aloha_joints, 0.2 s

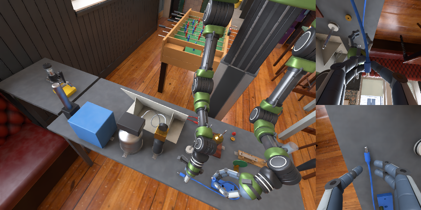R joints -30 31 56 -18 -51 -152, 641 77 55, 0 -1 -100, -99 -16 0, 26, tips 0 -22 146, 12 21 146, -12 21 146. L joints 12 15 98 34 -64 -158, 652 181 225, 21 -71 -68, 96 29 -1, 8, tips 0 12 144, 12 -13 146, -12 -14 146. Torso joints 712. Base. Camera 952 16 862, -56 -33 -76, -60 80 10
[0.207, 0.262, 1.702, 0.594, -1.122, -2.752, 0.07, 0.000, 0.012, 0.144, 0.012, -0.013, 0.146, -0.012, -0.014, 0.146, -0.531, 0.544, 0.983, -0.309, -0.888, -2.658, 0.21, 0.000, -0.022, 0.146, 0.012, 0.021, 0.146, -0.012, 0.021, 0.146, 0.712, 0.000, 0.000, 0.000]

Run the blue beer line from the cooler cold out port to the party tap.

[0.205, 0.264, 1.704, 0.591, -1.123, -2.748, 0.00, 0.000, -0.007, 0.135, 0.012, 0.002, 0.139, -0.012, 0.001, 0.139, -0.530, 0.543, 0.987, -0.308, -0.891, -2.660, 0.21, 0.000, -0.022, 0.146, 0.012, 0.022, 0.147, -0.012, 0.022, 0.147, 0.712, 0.000, 0.000, 0.000]
